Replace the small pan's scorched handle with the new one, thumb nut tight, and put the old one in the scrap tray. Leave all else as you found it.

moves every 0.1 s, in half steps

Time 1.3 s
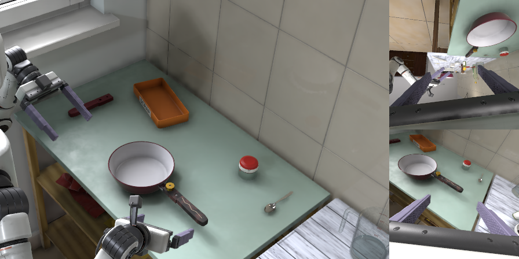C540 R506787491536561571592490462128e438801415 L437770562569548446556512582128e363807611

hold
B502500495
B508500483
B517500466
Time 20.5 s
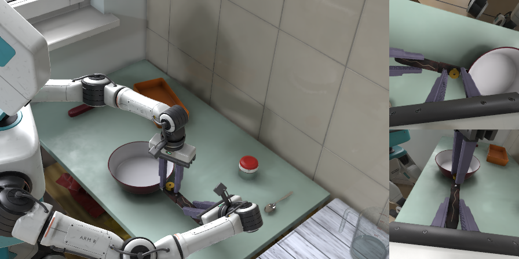C540 R523817533447559561576500566027e490782463 L508814551500600500415500552036e449760596

L500500500500610500500
L500500500500612500500
L500500500500612500500
L500500500500610500500
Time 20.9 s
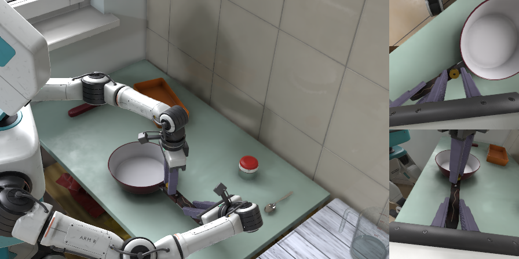C540 R523817533447559561576500566027e490782463 L508814551500600500482500598036e449759596

L500500500500610500500
L500500500498610499500
L500500500498612499500
L500500500500612500500
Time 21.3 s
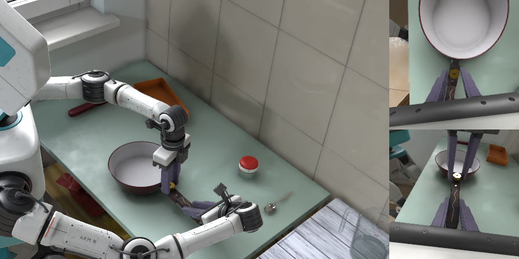C540 R523817533447559561575500566027e490782463 L508814551500600500561500579036e449757597

L500500500500610500500
L500500500500610500500e503500499
L500498500500612500500
L501500498500612500500
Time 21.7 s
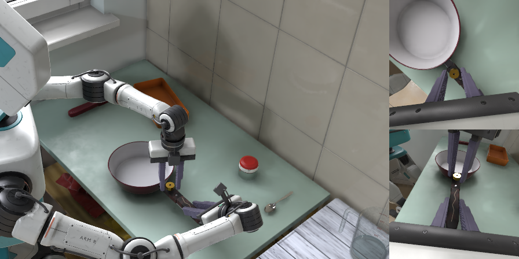C540 R523817533447559561575500566027e490782463 L508814551500600500600500508036e449757597

L500500500500610500500
L500500500500610500500
L500500500500610500500
L500500500500612500500
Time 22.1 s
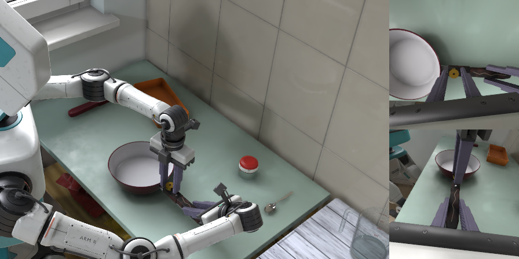C540 R523817533447559561575500566027e490782463 L508814551500600500573500432036e449756597

L500500500500612500500
L500500500500610500500
L500500500500610500500
L500500500500612500500
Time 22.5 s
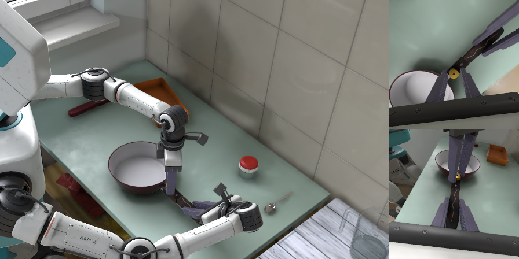C540 R523817533447559561576500566027e490782463 L508814551500600500498500400036e449755597

L500500500500604500500
L500500500500564500500
L500500500500522500500
hold
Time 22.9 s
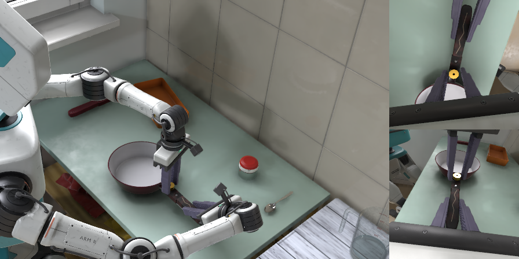C540 R523817533447559561576500566027e490782463 L508814551500600500451500413036e449755597

L500500500500500500464
hold
hold
hold
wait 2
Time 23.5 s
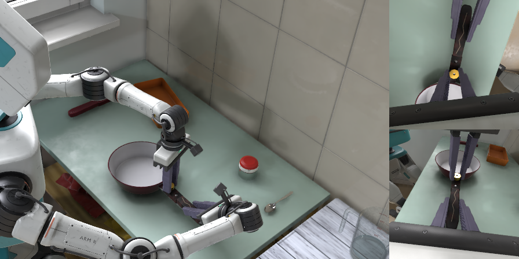C540 R523817533447559561575500566027e490782463 L508814551500600500450500413024e449755597

hold
hold
L500500500500454500500
L500500500500406500500e503510499
L500500500500390500500
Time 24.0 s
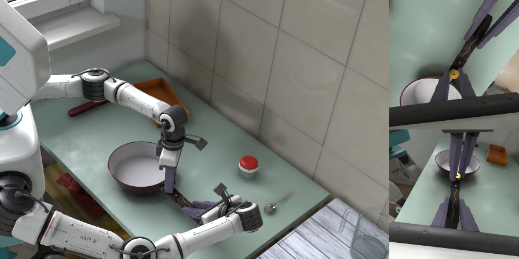C540 R523817533447559561575500566027e489782463 L508814551500600500493500400024e449756597

R500500500 L500500500500390500500
L500500500500390500500
L500500500500388500500
L500500500500388500500
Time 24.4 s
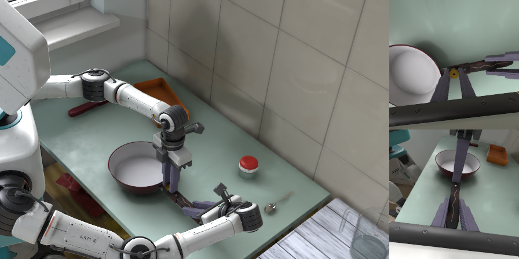C540 R523817533447559561575500566027e489781463 L508814551500600500569500428024e449756597

L500500500500388500500
L500500500500390500500
L500500500500390500500
L500500500500388500500
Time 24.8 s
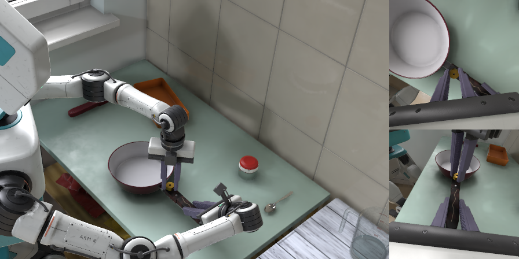C540 R523817533447559561575500566027e489781463 L508814551501600500600499503024e449757597

L500500500499388502500
L500500500499388502500
L500500500499388502500
L498500499500390500500
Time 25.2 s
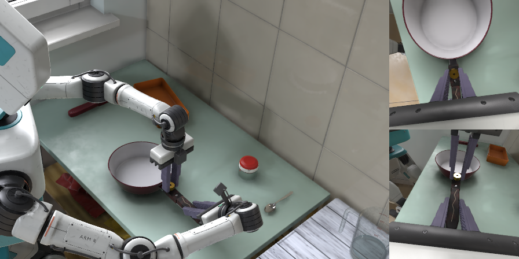C540 R523817533447559561576500566027e489781463 L508814551500600500564499576024e449757597

L498500499500390500500e502510496
L500500500499388502500
L500500500500388500500
L500500500500390500500
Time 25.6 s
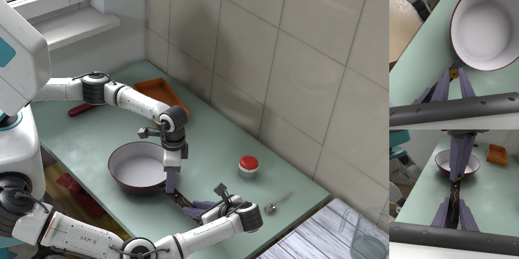C540 R523817533447559561576500566027e490782463 L508814551500600500487500599024e449759596

L500500500500390500500
L500500500500388500500
L500500500498388499500
L500500500500388500500
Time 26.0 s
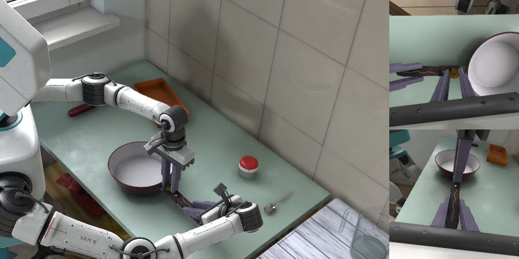C540 R523817533447559561576500566027e490782463 L508814551500600500417500556024e449759596

L500502500500388500500e499514497
L500502500500390500500
L500502500500390500500
L500502500500388500500
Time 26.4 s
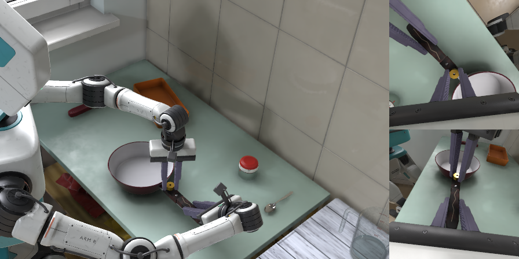C540 R523817533447559561576500566027e490782463 L508814551500600500403500476024e449761595

L500502500500396500500
L500502500500436500500
L500502500500478500500
L500502500500496500500
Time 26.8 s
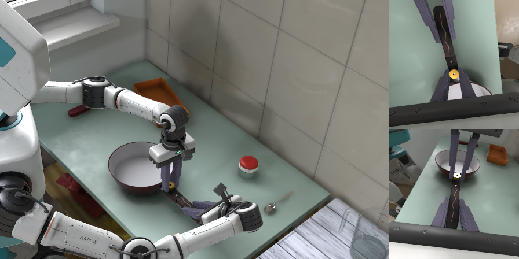C540 R523817533447559561575500566027e490782463 L508814551500600500419500441024e449762595

hold
L500502500500500500512
hold
hold
hold
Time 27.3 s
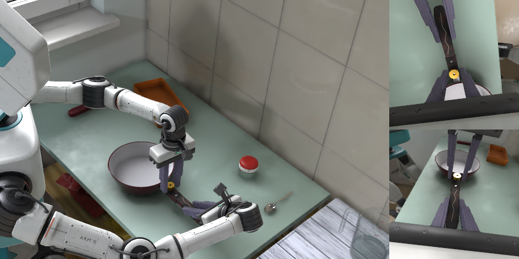C540 R523817533447559561575500566027e490782463 L508814551500600500420500441036e449762595

L500500500501508498500
L500498500500546500500
L500498500500588500500
L500500500500608500500
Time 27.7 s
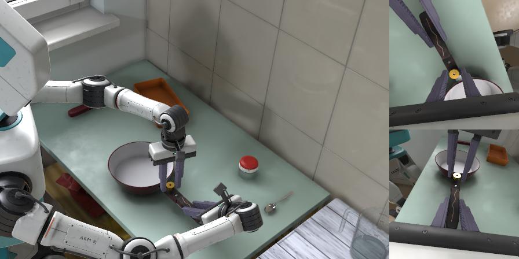C540 R523817533447559561575500566027e490782463 L508814551500600500404500471036e449761595

L499500502500610500500
L500500500500610500500
L500500500500612500500
L500500500498612499500
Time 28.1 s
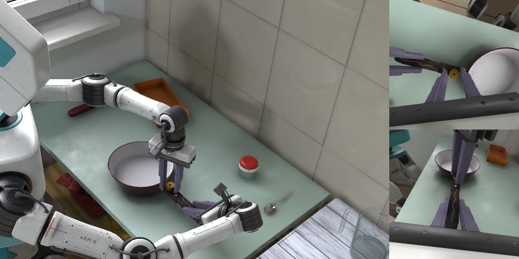C540 R523817533447559561575500566027e490782463 L508814551500600500414500551036e449760596

L500500500498610499500
L500500500500610500500
L500498500500612500500
L500498500500612500500
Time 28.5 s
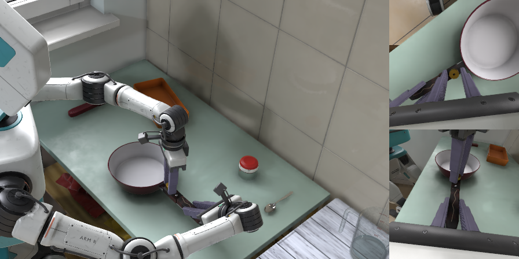C540 R523817533447559561576500566027e490782463 L508814551500600500481500598036e449758596

L500500500500610500500
L500502500500610500500e497504501
L500500500500610500500
L500500500500610500500
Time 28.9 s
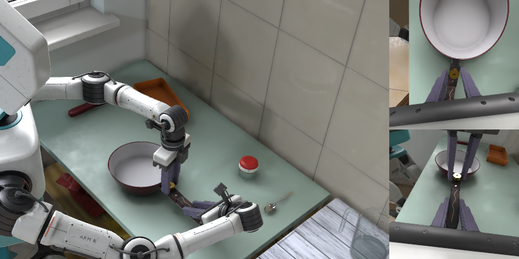C540 R523817533447559561575500566027e489781463 L508814551500600500560500580036e449758596

L500500500500610500500
L500500500500612500500
L500500500500612500500
L500500500500610500500
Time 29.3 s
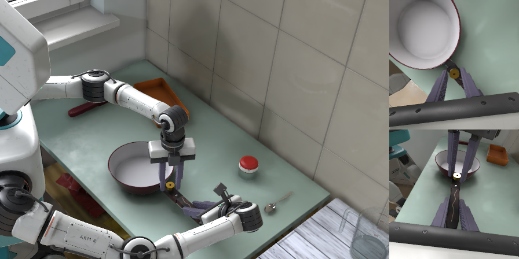C540 R523817533447559561575500566027e489782463 L508814551500600500600500509036e449757597

L500500500500610500500
L500500500500610500500
L500500500499610502500
L500500500499612502500
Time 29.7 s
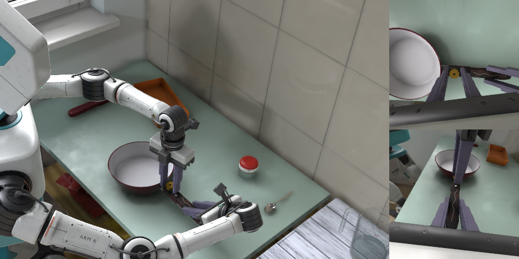C540 R523817533447559561575500566027e489782463 L508814551500600500574500433036e449756597

L500500500500612500500
L500500500501610498500e502506501
L500500500500610500500
L500500500500612500500
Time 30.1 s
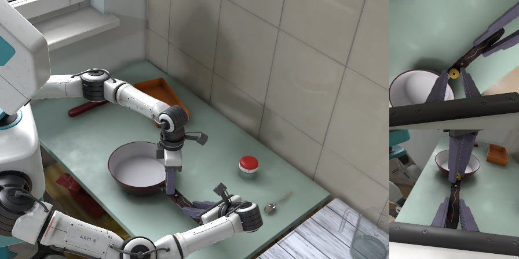C540 R523817533447559561575500566027e489782463 L508814551500600500500500400036e449756597

L500498500500604500500
L500500500500564500500
L500500500500522500500
hold
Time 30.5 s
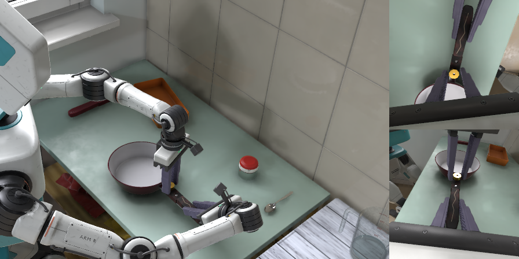C540 R523817533447559561576500566027e489782463 L508814551500600500452500412036e449756597

L500500500500500500464
hold
hold
hold
hold
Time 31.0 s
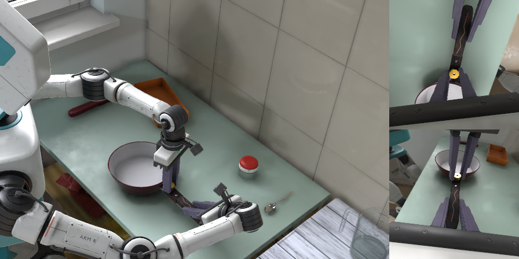C540 R523817533447559561575500566027e489782463 L508814551500600500452500412025e449756597

hold
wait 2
L500500500500454500500
L500500500500406500500
L500500500500390500500
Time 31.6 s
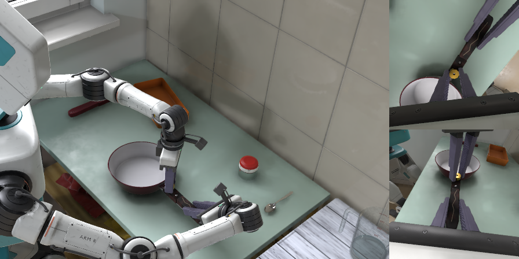C540 R523817533447559561575500566027e489782463 L508814551500600500495500400025e449756597

L500500500500390500500
L500500500500388500500
L500500500500388500500
L500500500500390500500
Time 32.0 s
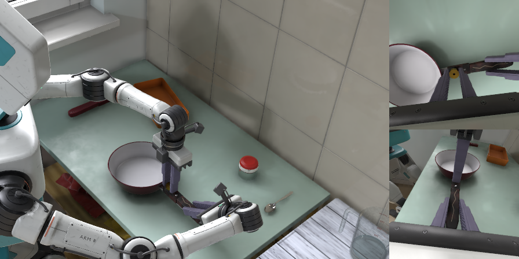C540 R523817533447559561575500566027e489782463 L508814551500600500570500429025e449756597

L500500500500390500500
L500500500500388500500
L500500500499388502500e501510498
L500500500499388502500
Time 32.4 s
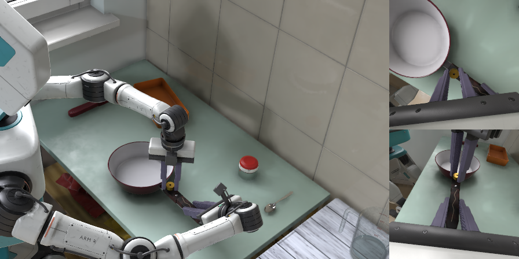C540 R523817533447559561576500566027e490782463 L508814551500600500600500505025e449757597

L500500500500388500500
L500500500500390500500
L498502499499390502500
L498502499500388500500
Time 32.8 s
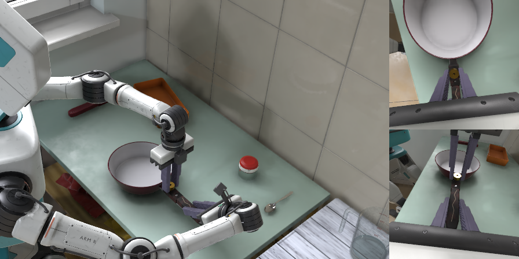C540 R523817533447559561575500566027e490782463 L508814551500600500563500577025e449757596

L498502499500388500500
L500502500498390499500
L499502502500390500500
L500502500500388500500e498512499
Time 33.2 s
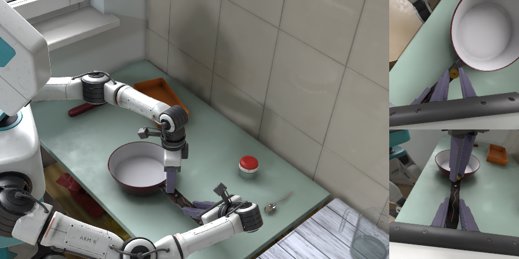C540 R523817533447559561576500566027e490782463 L508814551500600500485500599025e449758596

L500502500498388499500
L500502500500388500500
L500502500500388500500
L500502500500390500500
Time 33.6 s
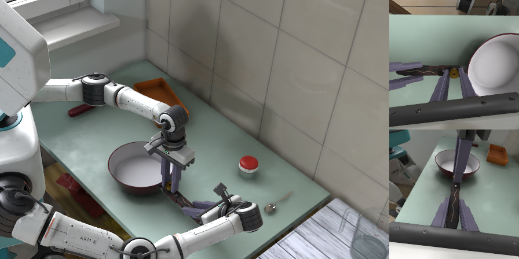C540 R523817533447559561575500566027e490782463 L508814551500600500416500555025e449760596

L500502500500390500500
L500502500500388500500
L500502500500388500500
L500502500500388500500e498514499
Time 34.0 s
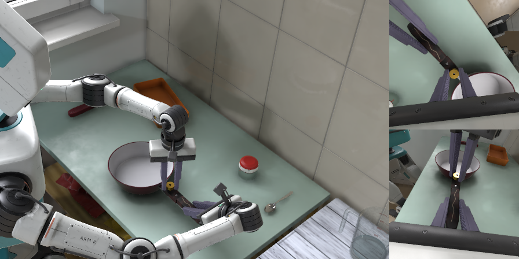C540 R523817533447559561576500566027e490782463 L508814551500600500403500475025e449760596

L500502500500396500500
L500502500500436500500
L500502500500478500500
hold
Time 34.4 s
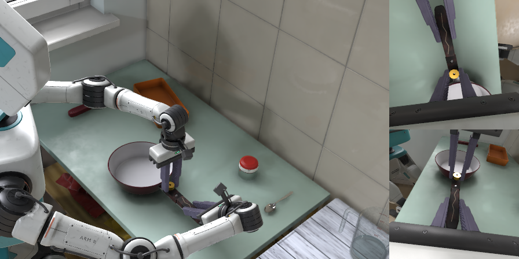C540 R523817533447559561576500566027e490782463 L508814551500600500421500439025e449762595

hold
L500498500
L500494500
hold
hold
L500494500
hold
L500494500500500500511
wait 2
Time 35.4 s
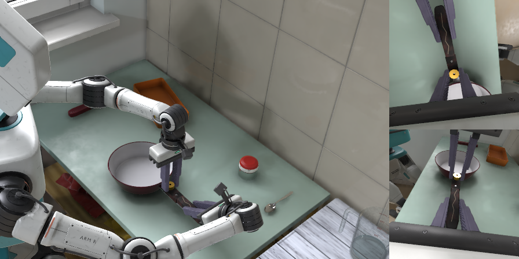C540 R523816533447559561576500566027e490782463 L508814551500600499420500439027e449762595

hold
hold
hold
L500502500500508500500
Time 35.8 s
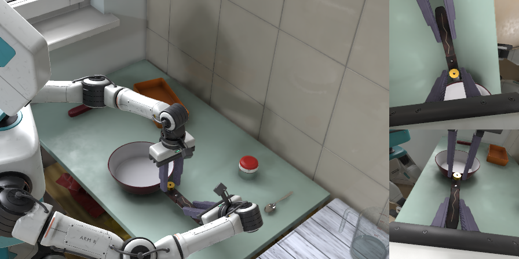C540 R523817533447559561575500566027e490782463 L508813551500600500420500440036e449762595

L500502500500546500500
L500502500500588500500
L500500500500606500500
L499500502501610498500
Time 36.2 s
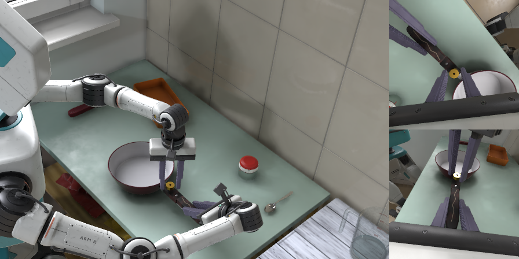C540 R523817533447559561575500566027e490782463 L508813551500600500400500500036e449760595

L500500500501612498500
L500502500500612500500
L500502500500610500500
L500500500500610500500
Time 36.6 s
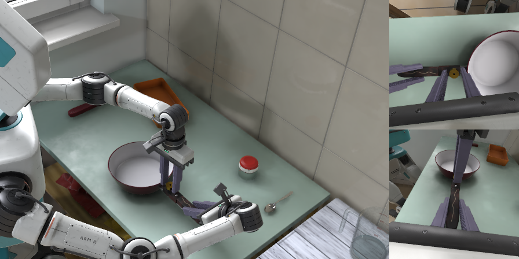C540 R523817533447559561575500566027e490782463 L508813551500600500433500574036e449759596

L500500500500612500500
L500500500500612500500
L500500500500610500500
L500500500500610500500
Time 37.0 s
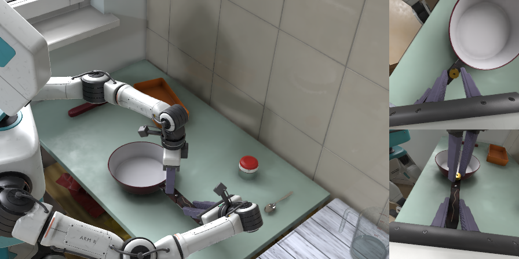C540 R523817533447559561576500566027e490782463 L508813551500600500510500599036e449758596

L500502500500612500500
L500502500500612500500e501502503
L500500500500610500500
L500500500500610500500
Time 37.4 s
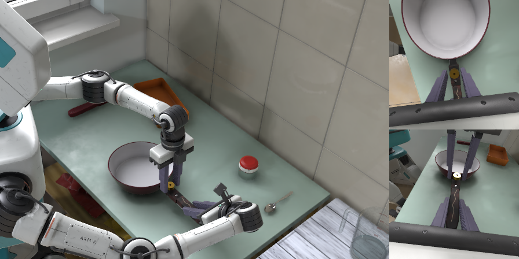C540 R523817533447559561576500566027e490782463 L508814551500600500581500559036e449757596

L500500500500612500500
L500500500500612500500
L502500501500610500500
L500500500500610500500
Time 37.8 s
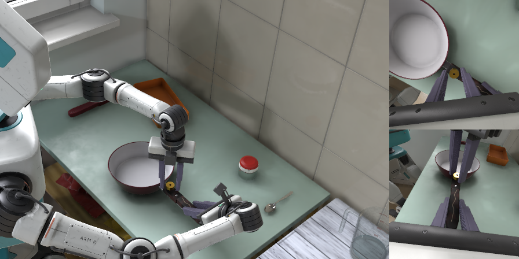C540 R523817533447559561576500566027e490782463 L508814551500600500598500479036e449756597

L500502500499612502500
L500502500499612502500
L500500500500612500500
L500500500501610498500
